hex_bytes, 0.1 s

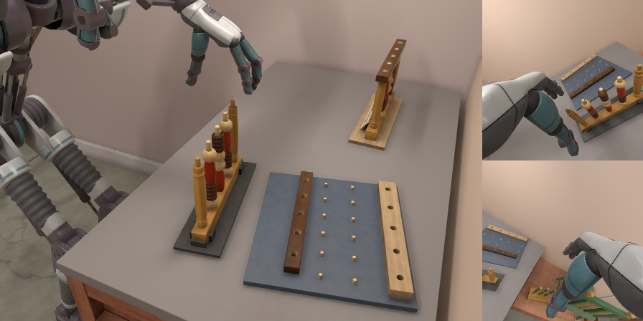R -195 115 422, 0 100 0, 89 0 -46, 119, tips 21 -14 152, 30 130 154, 6 130 155. L -45 379 850, 2 100 1, -97 2 26, 115, tips 22 11 152, 34 -122 155, 9 -127 155. Base. Camera 627, 0 57 82, 100 0 0

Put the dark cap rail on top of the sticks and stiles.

8008008008008008000008008008008008008008008008008717748018008008002F28007D08007FF830800806827800800800800
